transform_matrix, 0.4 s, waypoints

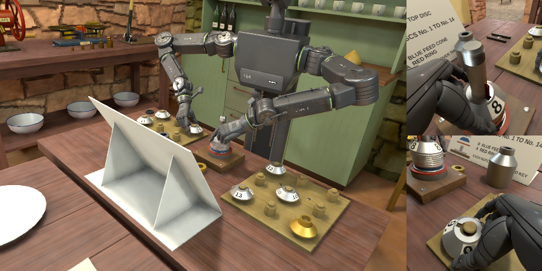R 356 -179 794, -8 52 -85, 99 16 0, 46, tips 13 -2 104, 13 77 105, 6 36 62, -8 34 56, -18 33 50. L 464 14 853, -34 -41 -85, -77 64 0, 48, tips 12 1 105, 12 -81 106, 5 -38 53, -9 -36 47, -18 -35 43. Base. Camera 1342 441 1346, -78 -45 -45, -53 84 8
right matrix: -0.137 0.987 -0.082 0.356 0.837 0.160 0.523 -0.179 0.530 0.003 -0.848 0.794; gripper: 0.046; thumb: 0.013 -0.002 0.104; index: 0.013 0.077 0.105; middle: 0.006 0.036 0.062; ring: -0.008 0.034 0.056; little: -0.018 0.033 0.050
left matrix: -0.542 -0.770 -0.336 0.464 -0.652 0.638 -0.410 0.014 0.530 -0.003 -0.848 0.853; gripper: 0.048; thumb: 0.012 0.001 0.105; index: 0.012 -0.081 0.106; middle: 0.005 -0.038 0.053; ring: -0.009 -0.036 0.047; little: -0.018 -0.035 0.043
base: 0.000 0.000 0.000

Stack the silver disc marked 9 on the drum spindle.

right matrix: -0.131 0.988 -0.082 0.357 0.838 0.155 0.524 -0.178 0.530 0.000 -0.848 0.795; gripper: 0.029; thumb: 0.013 0.011 0.106; index: 0.013 0.068 0.108; middle: 0.006 0.036 0.059; ring: -0.008 0.034 0.052; little: -0.017 0.033 0.048
left matrix: -0.542 -0.770 -0.336 0.472 -0.652 0.638 -0.410 0.023 0.530 -0.003 -0.848 0.859; gripper: 0.058; thumb: 0.012 0.008 0.104; index: 0.012 -0.087 0.105; middle: 0.005 -0.038 0.058; ring: -0.009 -0.035 0.049; little: -0.017 -0.033 0.046
